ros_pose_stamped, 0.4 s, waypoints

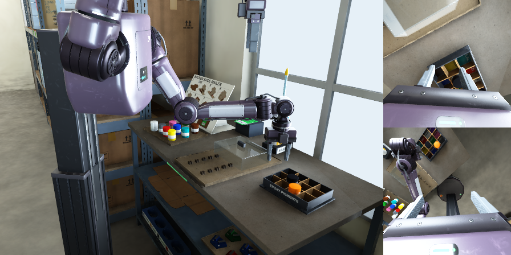R 442 27 541, 0 0 -100, 0 -100 0, 110. L 596 216 106, 1 0 -100, 99 11 1, 56. Base. Camera 368 -845 608, -10 93 -35, 99 11 1
right_pose: {position: {x: 0.4422, y: 0.0273, z: 0.5410}, orientation: {x: 1.000, y: 0.000, z: -0.001, w: 0.001}}
right_gripper: {position: 0.1100}
left_pose: {position: {x: 0.5963, y: 0.2159, z: 0.1058}, orientation: {x: 0.666, y: 0.746, z: 0.002, w: 0.004}}
left_gripper: {position: 0.0557}
base: {forward: 0.0000, left: 0.0000, turn_left: 0.000}

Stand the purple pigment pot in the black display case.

right_pose: {position: {x: 0.4425, y: 0.0278, z: 0.5408}, orientation: {x: 1.000, y: 0.000, z: 0.000, w: 0.001}}
left_pose: {position: {x: 0.5007, y: 0.3330, z: 0.1064}, orientation: {x: 0.545, y: 0.839, z: 0.002, w: 0.000}}
